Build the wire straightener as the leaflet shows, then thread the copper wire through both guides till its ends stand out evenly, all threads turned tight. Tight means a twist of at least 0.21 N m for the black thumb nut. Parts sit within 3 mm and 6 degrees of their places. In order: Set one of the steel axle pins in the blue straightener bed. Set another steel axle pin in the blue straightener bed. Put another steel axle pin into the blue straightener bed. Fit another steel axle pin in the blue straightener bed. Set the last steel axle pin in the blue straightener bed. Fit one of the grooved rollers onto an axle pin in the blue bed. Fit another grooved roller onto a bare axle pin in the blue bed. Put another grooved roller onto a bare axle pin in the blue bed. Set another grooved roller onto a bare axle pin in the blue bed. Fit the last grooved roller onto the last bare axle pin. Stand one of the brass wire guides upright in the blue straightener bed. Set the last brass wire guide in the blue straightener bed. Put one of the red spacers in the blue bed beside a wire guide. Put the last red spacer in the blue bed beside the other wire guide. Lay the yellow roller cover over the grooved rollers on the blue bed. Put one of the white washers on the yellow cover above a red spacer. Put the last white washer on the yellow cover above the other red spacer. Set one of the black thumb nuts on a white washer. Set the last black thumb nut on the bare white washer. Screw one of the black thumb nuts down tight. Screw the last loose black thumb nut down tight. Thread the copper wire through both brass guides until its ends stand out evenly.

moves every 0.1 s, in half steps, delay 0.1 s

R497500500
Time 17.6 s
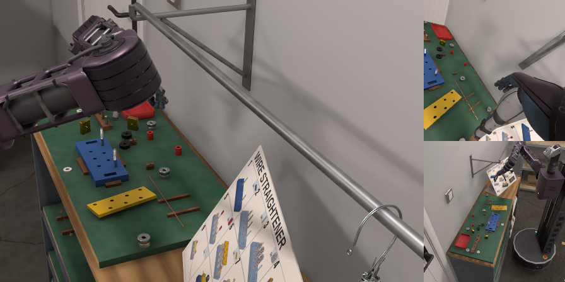C528 R469636534500600500570500572080t513490603i518589604m503590605r489590602l476588586e475583453

Rm500499500
Ri498500500m500484499r500491501l500498501
Ri496500500m500463488r500464495l502480506
Ri496500500m501452468r502446473l505455497
Ri497500500m502463463r502455456l506448474
R499498502m502483472l504465460
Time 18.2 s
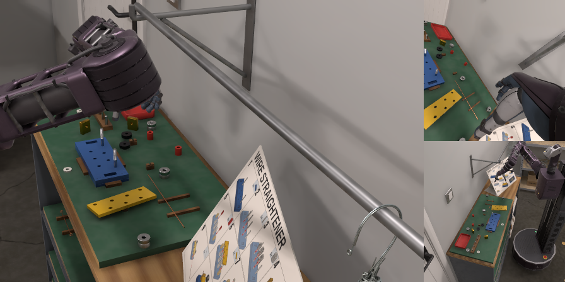C528 R469636534500600500570500571061t513490603i513589604m505538573r491534570l481536575e475583453

Rr501496480
Rm500498494l500499487
Rt500501500i500499500m500500496r500501495l500501495
R492492506t500512501i500489501
R484482515500496500500t500512501i500487501
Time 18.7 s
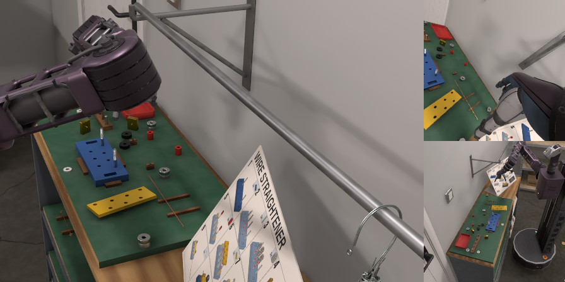C528 R469635534500600500570500571056t513492604i513586605m505537563r492534556l482533551e475583453

R470462532500492500500t500515501i500485501
R451442550500488500500t500512500i500487500
R434438570498486499500t500513500i500487500
R421450582498482499500t500513500i500488500e472440587
R421470582500482500500t500511500i500488500e471452589
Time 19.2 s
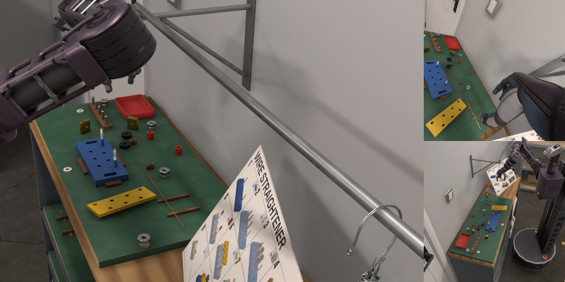C528 R456623547500600499562500578025t513513605i513564605m505537563r492534555l482533550e471571468

R427486575502482501500t500508500i500490500e473468580
R444498558502486501500t500509500i500495500
R462502538501490498500t500503500i500497500
R479500521t500504500
Rt500503499i500495499m500500499
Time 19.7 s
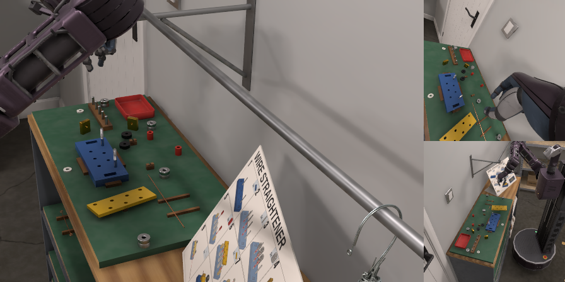C528 R444622560501600500553500585010t513523605i513555605m505537563r492534555l482533550e466566482

Rt501512496i502487496m500500497r500500498l501500498
Rt500505499i500495499m500500499r500500499l501500500
Rt500498501i499504501m500500501r500500501
Rr500500501l500500501
hold
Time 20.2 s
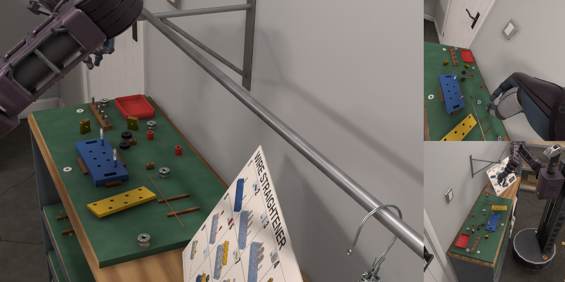C528 R444622560501600500553500585005t513526604i513552605m505537562r492534555l482533550e466566483

R496498502
hold
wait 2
R497500500 B501503499
B503509496
B506519492
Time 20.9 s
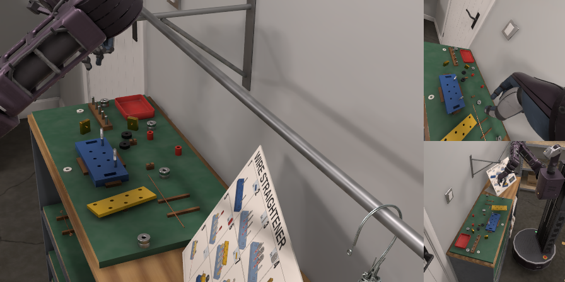C528 R444622561501600500554499584008t513525605i513554605m505537563r492534555l482533550e465566484

B510529488
B513538485
B516545482
B518552479
B521558476
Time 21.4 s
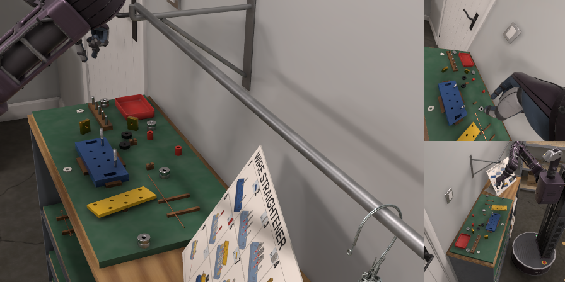C528 R438622576501600500558500581008t513525605i513554605m505537563r492534555l482533550e456566497

B523564473
B524567472
B524569472
B525570472
B525569472
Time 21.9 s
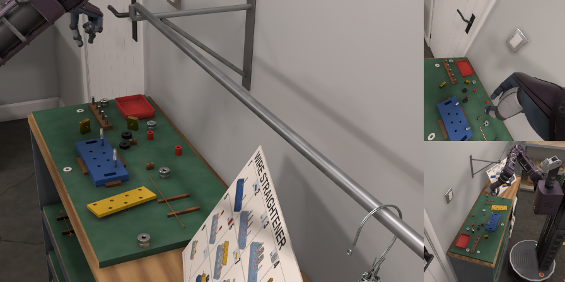C528 R432622601501600500566499575008t513525605i513554605m505537563r492534555l482533550e441566521

B523565473
B522562474
B520557476
B518551479
B515544482
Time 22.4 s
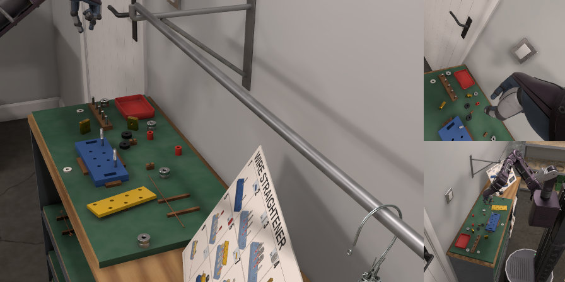C528 R428622624501600500572500569008t513525605i513554605m505537563r492534555l482533550e431566543

B512535486
B509526489
B506517493
hold
hold
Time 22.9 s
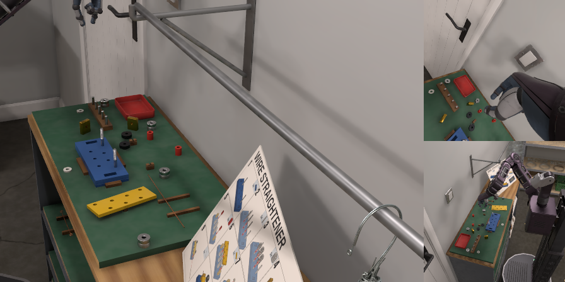C528 R427622634501600499575500566008t513525605i513554605m505537563r492534555l482533550e427566553

hold
hold
hold
hold
R497496503
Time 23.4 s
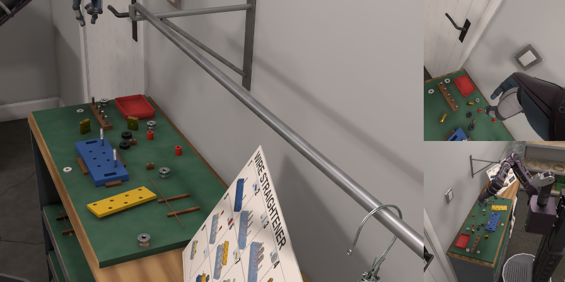C528 R427622633501600500575500566008t513525605i513554605m505537563r492534555l482533550e427566553

R497486500e500486500
R497476500e500476500
R499478502e500476500
R497490503e500490500
hold
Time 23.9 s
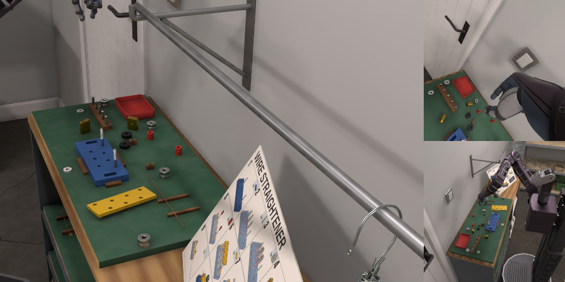C528 R427618633501600500575500566008t513525605i513554605m505537563r492534555l482533550e427562553

hold
hold
hold
R497506503500498500500
R500516506500494500500
R503544508500488500500
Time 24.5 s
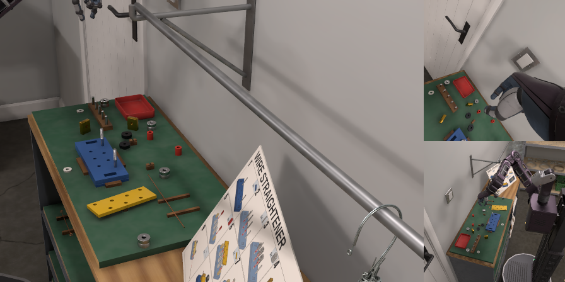C528 R427619634501600500574500568008t513525605i513554605m505537563r492534555l482533550e427563553

R505568512500484500500
R508586515500480500500
R508592518500478500500e532550518
R508596518500476500500e531554519
R507594517500476500500e530558518
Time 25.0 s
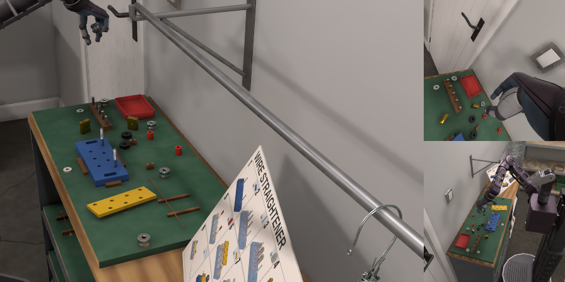C528 R430642637500600500559500581008t513525605i513554605m505537563r492534555l482533550e435575557

R507594517500476500500e530564518
R508594518500476500500e527564518
R508592518500478500500e522562517
R508594518502478501500e518566519
R508594518502476501500
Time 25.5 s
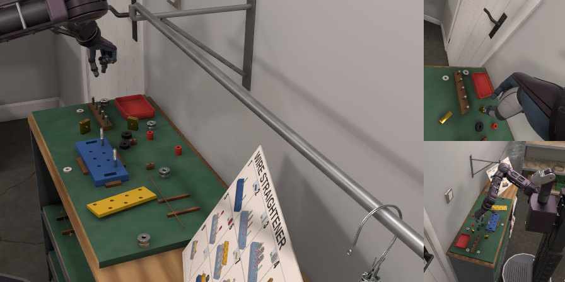C528 R432666642500600500542500591008t513525605i513554605m505537563r492534555l482533550e441591562

R508592518501476498500
R508588515501478498500
R505582512500482500500
R502562510500486500500
R502542507500490500500
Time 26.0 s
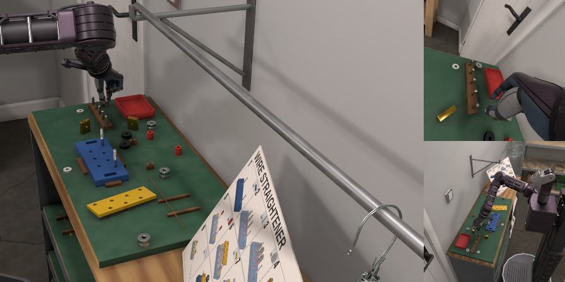C528 R434685645500600500527500596008t513525605i513554605m505537563r492534555l482533550e443606567

R500520503
R499508502e499504507
hold
R497500503
hold
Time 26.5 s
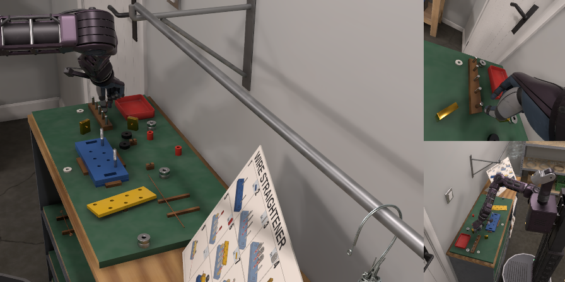C528 R434688645500600500525500597008t513525605i513554605m505537563r492534555l482533550e443607568

hold
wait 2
R492506501501502498500
R487514502
R489522504
R493524502
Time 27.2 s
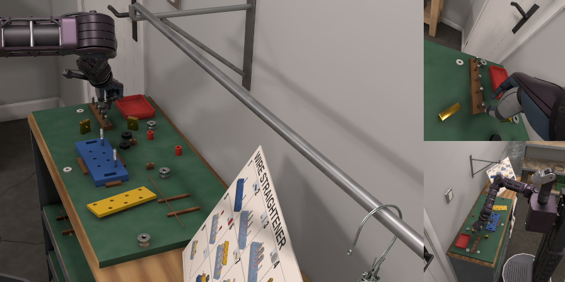C528 R433690645500600501526499597008t513525605i513554605m505537563r492534555l482533550e443611568

R496526502
R497524500
R499520502
R499512502
hold
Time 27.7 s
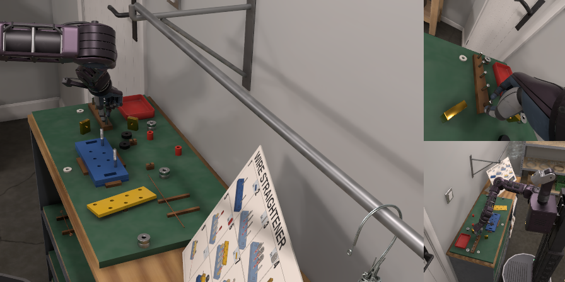C528 R433696646500600500526500597008t513525605i513554605m505537563r492534555l482533550e443616568

R497500500
R497500500
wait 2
Rt500506500i501495500
R497500500
Rt500506500
